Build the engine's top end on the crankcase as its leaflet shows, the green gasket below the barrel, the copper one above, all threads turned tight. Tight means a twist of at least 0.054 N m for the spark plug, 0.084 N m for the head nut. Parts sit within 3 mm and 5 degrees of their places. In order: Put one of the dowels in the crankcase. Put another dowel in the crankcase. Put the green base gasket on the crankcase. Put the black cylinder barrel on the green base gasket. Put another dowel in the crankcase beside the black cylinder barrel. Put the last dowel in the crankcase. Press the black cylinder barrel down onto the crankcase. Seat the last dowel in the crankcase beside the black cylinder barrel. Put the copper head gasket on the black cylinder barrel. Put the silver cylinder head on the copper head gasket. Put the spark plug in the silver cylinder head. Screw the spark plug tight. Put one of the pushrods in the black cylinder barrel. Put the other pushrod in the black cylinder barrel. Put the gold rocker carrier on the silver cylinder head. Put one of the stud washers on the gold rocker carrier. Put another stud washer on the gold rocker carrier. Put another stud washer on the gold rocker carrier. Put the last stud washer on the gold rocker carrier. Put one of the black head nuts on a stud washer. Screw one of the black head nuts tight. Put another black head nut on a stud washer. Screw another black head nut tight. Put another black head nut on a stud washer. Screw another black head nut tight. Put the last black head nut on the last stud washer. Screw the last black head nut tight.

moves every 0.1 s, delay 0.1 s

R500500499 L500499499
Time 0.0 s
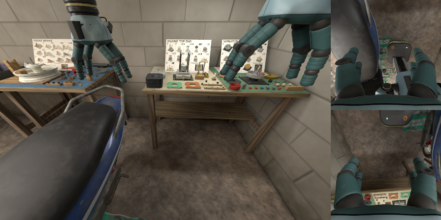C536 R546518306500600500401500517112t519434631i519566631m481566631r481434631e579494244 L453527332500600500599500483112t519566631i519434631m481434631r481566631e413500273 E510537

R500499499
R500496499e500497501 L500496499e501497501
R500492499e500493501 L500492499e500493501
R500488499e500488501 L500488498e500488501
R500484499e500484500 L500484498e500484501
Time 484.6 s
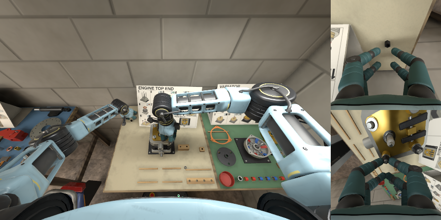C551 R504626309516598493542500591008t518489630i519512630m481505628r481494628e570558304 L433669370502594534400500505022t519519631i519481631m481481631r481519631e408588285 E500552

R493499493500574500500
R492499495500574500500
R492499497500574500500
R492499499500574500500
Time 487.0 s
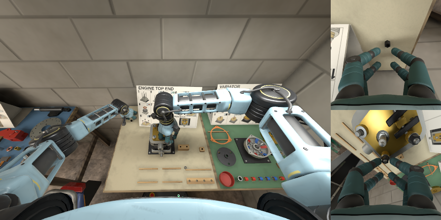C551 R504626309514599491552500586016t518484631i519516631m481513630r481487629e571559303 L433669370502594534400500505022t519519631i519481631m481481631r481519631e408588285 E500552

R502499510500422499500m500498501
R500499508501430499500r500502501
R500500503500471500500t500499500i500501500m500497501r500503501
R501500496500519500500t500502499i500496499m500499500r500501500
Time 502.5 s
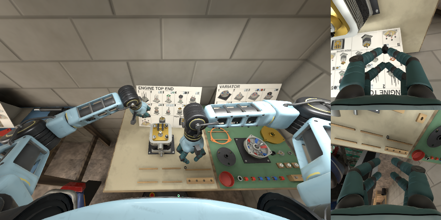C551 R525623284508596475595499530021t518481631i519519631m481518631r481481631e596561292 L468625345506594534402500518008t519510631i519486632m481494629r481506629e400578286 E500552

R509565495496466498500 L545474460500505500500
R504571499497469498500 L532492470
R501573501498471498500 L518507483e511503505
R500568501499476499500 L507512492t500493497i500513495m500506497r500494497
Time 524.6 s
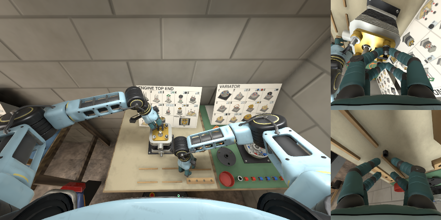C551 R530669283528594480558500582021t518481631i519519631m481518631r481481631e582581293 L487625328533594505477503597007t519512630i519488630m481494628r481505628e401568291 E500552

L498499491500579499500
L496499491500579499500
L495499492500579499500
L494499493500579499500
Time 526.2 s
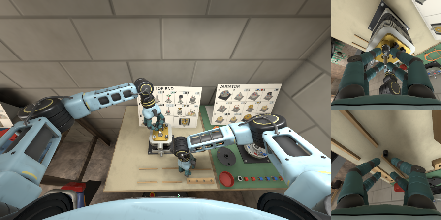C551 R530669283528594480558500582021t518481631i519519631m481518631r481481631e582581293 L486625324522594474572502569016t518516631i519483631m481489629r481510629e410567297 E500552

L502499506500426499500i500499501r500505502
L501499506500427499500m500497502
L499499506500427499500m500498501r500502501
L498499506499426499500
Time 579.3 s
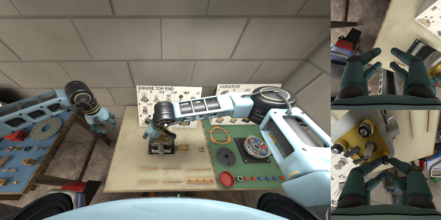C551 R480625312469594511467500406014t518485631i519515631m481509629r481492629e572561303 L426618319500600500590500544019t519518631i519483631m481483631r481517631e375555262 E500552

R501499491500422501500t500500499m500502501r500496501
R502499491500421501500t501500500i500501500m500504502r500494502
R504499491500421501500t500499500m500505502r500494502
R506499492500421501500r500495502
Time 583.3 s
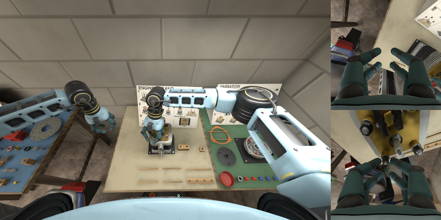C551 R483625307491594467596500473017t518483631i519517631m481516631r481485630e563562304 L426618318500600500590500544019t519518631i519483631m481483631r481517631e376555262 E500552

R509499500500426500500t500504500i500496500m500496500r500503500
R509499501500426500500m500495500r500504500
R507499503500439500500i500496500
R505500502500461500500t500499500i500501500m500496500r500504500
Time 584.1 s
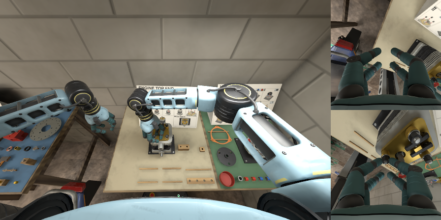C551 R487625308524594476570500572010t518487631i519513631m481509630r481490630e547559304 L427618319500600500590500544019t519518631i519483631m481483631r481517631e376555262 E500552

R500499499500504500500m500487493
R499499497500523500500i500482491m500488494
R497499496501546500500
R495499496501563500500i500481491
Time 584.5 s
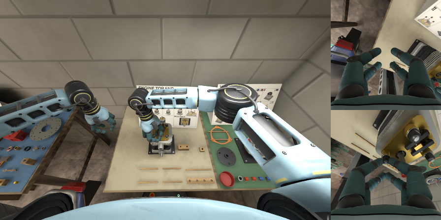C551 R487625308521594473578500562008t518488630i519512631m481505628r481494628e548559304 L426618319500600500590500544019t519518631i519483631m481483631r481517631e376555262 E500552

R494499497500571500500e532505501
R493499499499573500500e535503500
R494499500499573501500
R494499502500573501500
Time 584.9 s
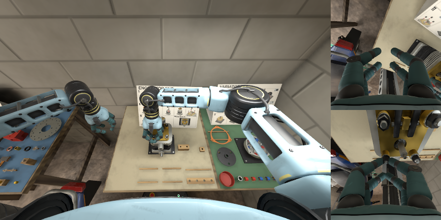C551 R484625307497594467599499488008t518488630i519512631m481505628r481494628e557561304 L426618319500600500590500544019t519518631i519483631m481483631r481517631e376555262 E500552

R495499503500574501500
R496499505499574500500
R497499506499574501500
R498499507499574501500
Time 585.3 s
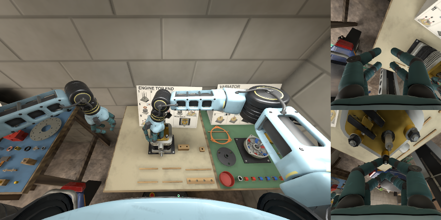C551 R481625309473594481557500418008t518488630i519512631m481505628r481494628e569561304 L426618319500600500590500544019t519518631i519483631m481483631r481517631e376555262 E500552

R500499507500573501500
R502499507500573501500
R503499506500573501500
R505499506500574501500
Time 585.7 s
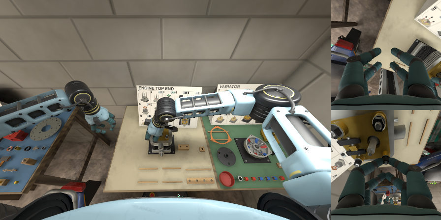C551 R480625312467594507478500402008t518488630i519512631m481505628r481494628e574559303 L426618319500600500590500544019t519518631i519483631m481483631r481517631e376555262 E500552

R505499504500566501500t500508497i500486494m500491496r500509496e481505503
R503499501500526500500t500503499i500495498m500497499r500503499e491499502
R500499497500480500500t500499500i500501500m500501500r500499500
R498499494500444500500t500497500i500503500m500503500r500497500
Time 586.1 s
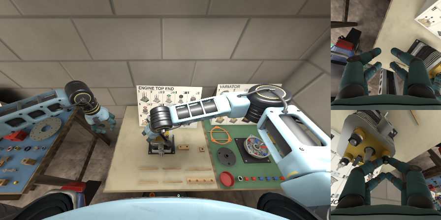C551 R481625314476594524429500430009t518488631i519512631m481506629r481493629e570560304 L426618319500600500590500544019t519518631i519483631m481483631r481517631e376555262 E500552

R498499492500429500500t500497500i500503500m500503500r500497500
R499499491500423501500
R500499491500422501500i500501500
R502499491500421502500m500502500r500498500
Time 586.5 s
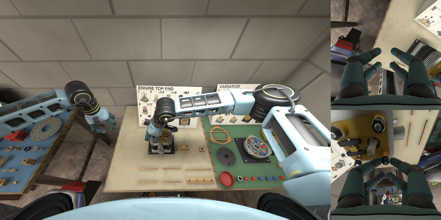C551 R480626311468595500499499400015t518484631i519515631m481509629r481490629e573558303 L426618319500600500590500544019t519518631i519483631m481483631r481517631e375555262 E500552

R504499492500421502500i500501500m500505501r500496501
R505499492500421502500t500499500m500506501r500495501
R507499493500421501500m500506502r500495502
R508499494500421501500i500501500
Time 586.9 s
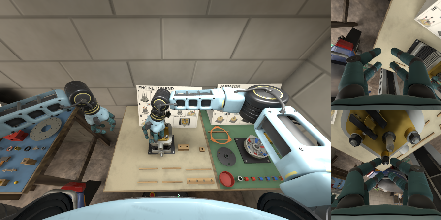C551 R482626308479594474577500436016t518484631i519516631m481513630r481487629e568560304 L426618319500600500590500544019t519518631i519483631m481483631r481517631e375555262 E500552

R509499496500421500500m500503501r500497501
R509499498500422500500
R509499500500422500500t500504500i500495500m500496500r500504500
R509499502500422500500i500495500r500504500
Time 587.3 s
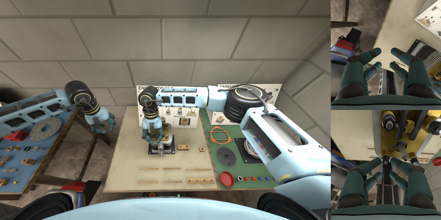C551 R485625307507594467598500521017t518483631i519517631m481516631r481484631e556561305 L426618318500600500590500544019t519518631i519483631m481483631r481517631e376555262 E500552

R508500505500429500500
R503500502500471500500t500504500i500501500m500496500r500504500
R499499498500518499500t500502499i500495498m500497499r500503499
R496499496500555500500t500507497i500488495m500490496r500510496
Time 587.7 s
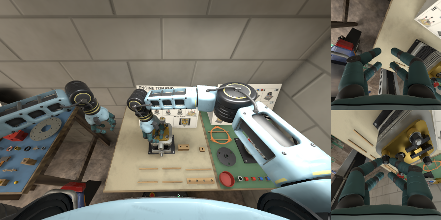C551 R487625308525594477568500573011t518487631i519514631m481511631r481488631e547558304 L427618319500600500590500544019t519518631i519483631m481483631r481517631e376555262 E500552

R495499496500572500500t500510495i500480491m500484492r500515492
R494499497500577500500t500511495m500485492r500515492
R493499499500578500500t500512495i500481491m500487493e538502500
R493499501500579500500m500488494
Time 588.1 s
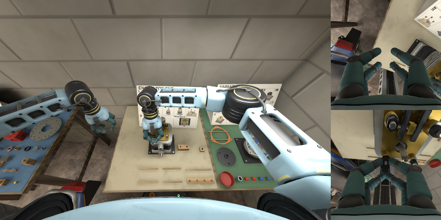C551 R484625307502594466600500504008t518488630i519512630m481505628r481494628e555561304 L426618318500600500590500544019t519518631i519483631m481483631r481517631e376555262 E500552

R494499502500579501500i500482492
R495499504499579501500
R496499506499579501500
R497499507499579501500
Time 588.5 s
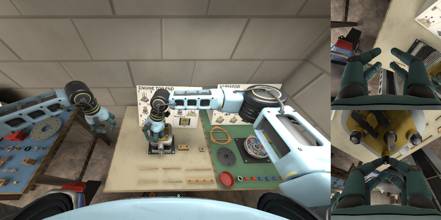C551 R481626309475594478566500425008t518488630i519512631m481505628r481494628e567560304 L426618319500600500590500544019t519518631i519483631m481483631r481517631e376555262 E500552

R499499507500578501500
R501499507500578501500
R503499506500578501500
R504499506500578501500
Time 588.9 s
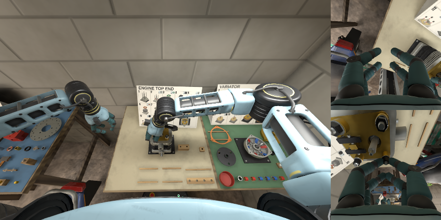C551 R480626312468594506483500402008t518489630i519512631m481505628r481494628e573558303 L426618319500600500590500544019t519518631i519483631m481483631r481517631e376555262 E500552

R505499505501571501500t501508497i500485494m500491496r500509496e482505503
R503498501501531501500t500503499i500495498m500497499r500503499e491499502
R500499497501486501500t500499500i500501500m500501500r500499500
R498499494500451501500t500497500i500503500m500503500r500497500
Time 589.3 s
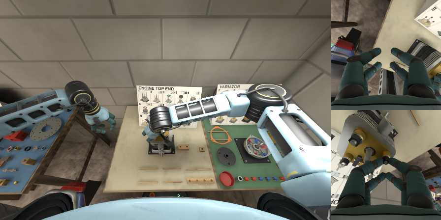C551 R482626314477594524428500430009t518488630i519513631m481506629r481494628e569559304 L426618319500600500590500544019t519518631i519483631m481483631r481517631e376555262 E500552

R498499493500435500500t500497500i500503500m500503500r500497500
R499499493500430501500
R499499492500429501500
R501499492500429501500i500501500m500503500r500498500
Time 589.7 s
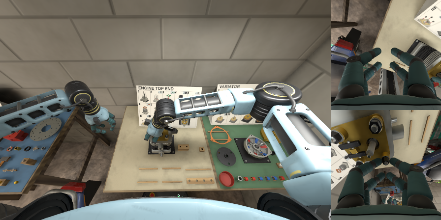C551 R480626311467594503491500400015t518485631i519516631m481509629r481491628e572557303 L426618319500600500590500544019t519518631i519483631m481483631r481517631e375555262 E500552

R503499492500428501500m500504501r500497501
R504499492500428501500i500501500m500505502r500495502
R505499492500428501500t500504500i500495500m500500502r500499502
R506499493500428501500r500501502
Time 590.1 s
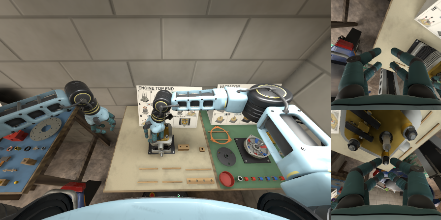C551 R481626309475594478566499425016t518485631i519516631m481513630r481487630e569559304 L426618319500600500590500544019t519518631i519483631m481483631r481517631e375555262 E500552

R507499495499431501500m500497501
R506499496499450501500t501500500i500499499m500501500r500499500
Rt500504498i500492496m500494497r500506497
Rt500509496i500484493m500487494r500512494
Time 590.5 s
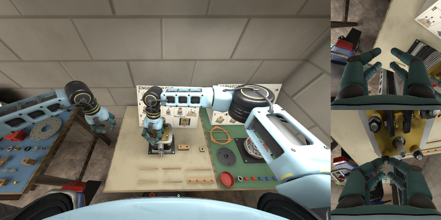C551 R484626307495594466599500484011t519487631i519514631m481511631r481488631e560560304 L426618318500600500590500544019t519518631i519483631m481483631r481517631e376555262 E500552

R502499499501497500500t500512495i500480491m500482492r500517492
Rm500486493
Rt500512495
Rt500519490i500472483m500478486r500522486
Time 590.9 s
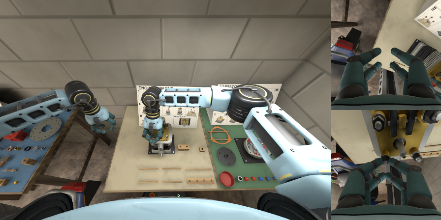C551 R484626307496594466599500490008t519488630i519512630m481505628r481494628e558560305 L426618319500600500590500544019t519518631i519483631m481483631r481517631e376555262 E500552

Rt500528483i500460470m500467473r500534474
R500499500500512500500i500459469m500466472r500534473
R498499500500532500500t500528483i500459468
R496499501500551500500r500533473
R496499503500562500500t500527483
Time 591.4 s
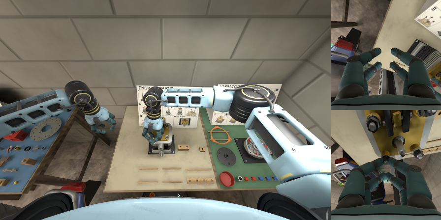C551 R483626307490594467596500470006t519489630i519511630m481504628r481495628e560560305 L426618319500600500590500544019t519518631i519483631m481483631r481517631e376555262 E500552

R496499504500566500500
R497498505500567501500
R498498505500567501500e520487498
R500498506500565501500e515487498 Le500497502
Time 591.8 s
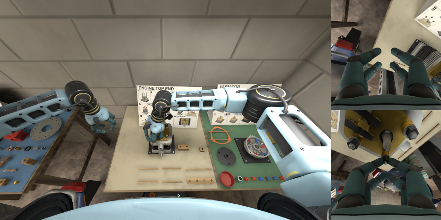C551 R481626309471594483551500414006t519489629i519511630m481504628r481495628e569559304 L426618319500600500590500544019t519518631i519483631m481483631r481517631e376555262 E500552

R501498505500559501500e509490499
R501498504500550501500e502492500
R502498503500537501500
hold
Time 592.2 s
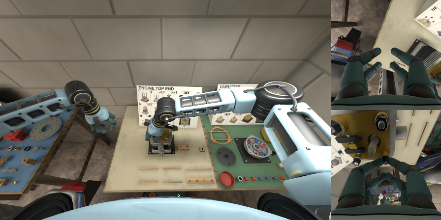C551 R480626311466594504489500401006t519489629i519511630m481504628r481495628e573556303 L426618319500600500590500544019t519518631i519483631m481483631r481517631e376555262 E500552

R502498500500510500500
R502498499500503500500
hold
hold
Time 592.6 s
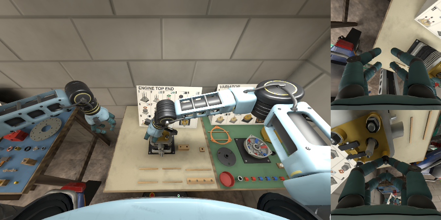C551 R480626312467594508476500403006t519489629i519511630m481504628r481495628e573555303 L426618319500600500590500544019t519518631i519483631m481483631r481517631e376555262 E500552

Rt500515493i500476487m500481488r500519488
Rt500499500i500499500m500501500r500501500
Rt500498500i500502500m500502500r500498500
Rt500496500i500504500m500503500r500496500
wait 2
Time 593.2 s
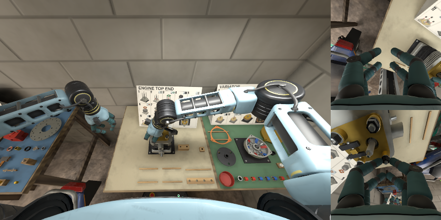C551 R480625312467594508476500403013t519486630i519515631m481508629r481492628e573555303 L426618319500600500590500544019t519518631i519483631m481483631r481517631e376555262 E500552

Rt500500501m500505501r500496501
Rt500499501i500502500m500507502r500494502
Rm500508502r500494502
Rt500498500r500495502
Rm500504501r500496501
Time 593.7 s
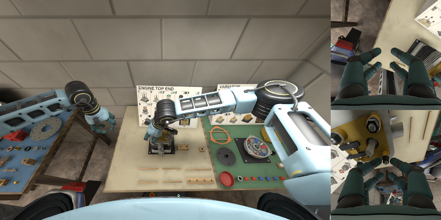C551 R480625312467594508476500403016t519484631i519517631m481513630r481487630e573555303 L426618319500600500590500544019t519518631i519483631m481483631r481517631e376555262 E500552

Rt500499500r500497501
hold
hold
R501500499500498500500t500504500i500495500m500496500r500504500
R501500498500496500500
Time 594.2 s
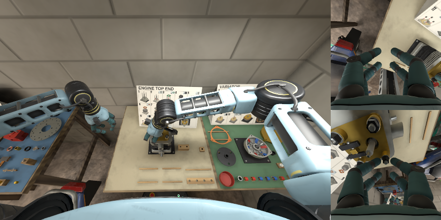C551 R480625312467594508476500403019t519483631i519517631m481517631r481483631e573555303 L426618319500600500590500544019t519518631i519483631m481483631r481517631e376555262 E500552

R501500498500496500500t500504500
Rt500504500i500495500m500496500r500504500
R501499499t500499500i500499500m500499500r500501500
Rt500504498i500492497m500493497r500507497
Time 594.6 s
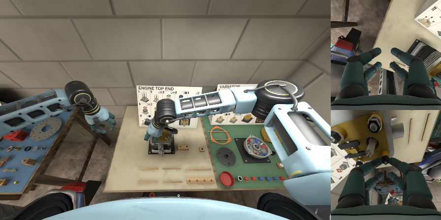C551 R480626312467594507480500402010t519487631i519513631m481512631r481487631e573555303 L426618319500600500590500544019t519518631i519483631m481483631r481517631e376555262 E500552

Rt500509496i500485493m500487494r500513494
Rt500512495i500481491m500483492r500517492
Rm500487494r500513494
Rt500511495i500481491
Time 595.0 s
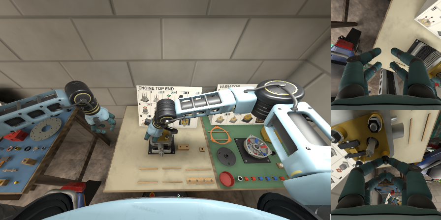C551 R480626312467594507480500402007t519488630i519512631m481505628r481494628e573555303 L426618319500600500590500544019t519518631i519483631m481483631r481517631e376555262 E500552

Rt500519491i500471483m500478487r500522487
Rt500527483i500459469m500467474r500533474
R501499499500502500500t500528483i500459468m500467473r500534473
R501499500500506500500i500459467m500467473
R502499501500518500500
R503499502500535500500r500533473
R503499503500545500500
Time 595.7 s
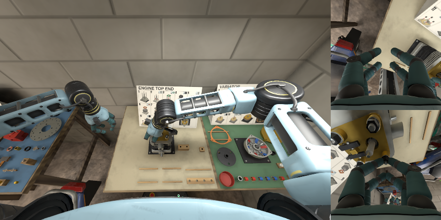C551 R480626312467594509473499404006t519489629i519511631m481505628r481495628e573556303 L426618319500600500590500544019t519518631i519483631m481483631r481517631e376555262 E500552

R504499503501546500500
R503499502501536500500
hold
hold
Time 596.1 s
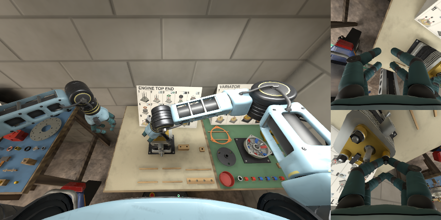C551 R481626314475594523431500427006t518489629i519511630m481505628r481495628e570557304 L426618319500600500590500544019t519518631i519483631m481483631r481517631e376555262 E500552

R501499499500503500500
hold
hold
hold
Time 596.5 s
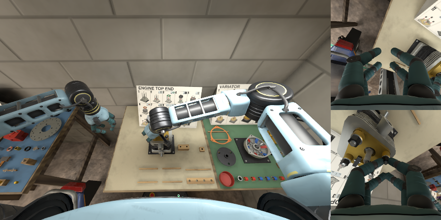C551 R481626314477594525426500433006t518489629i519511630m481505628r481495628e569557304 L426618319500600500590500544019t519518631i519483631m481483631r481517631e375555262 E500552

Rt500515493i500476487m500481489r500519489
Rt500501500i500501500m500501500r500501500
Rt500498500i500502500m500502500r500498500
Rt500497500i500504500m500503500r500497500
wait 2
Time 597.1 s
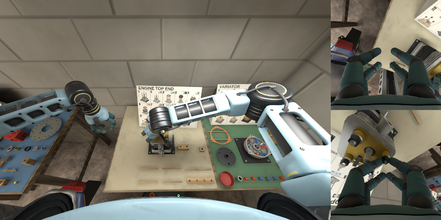C551 R481626314477594525426500433012t518486630i519514631m481508628r481492628e569557304 L426618319500600500590500544019t519518631i519483631m481483631r481517631e376555262 E500552

Rt500499500
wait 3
Rt500499500
hold
Rt501498500
hold
hold
R500500498500478500500t500499500i500499500e508495499
R499500495500455500500
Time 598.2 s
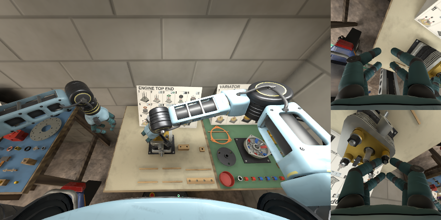C551 R481626314477594525426500432015t519485629i519516631m481508628r481492628e569557304 L426618319500600500590500544019t519518631i519483631m481483631r481517631e376555262 E500552

R499499494500438501500
R499499493500431501500t500495502i500496501m500501503r500499503
R499499492500429501500t500496502
R500499492500433501500t500497501i500501500m500503502r500497502
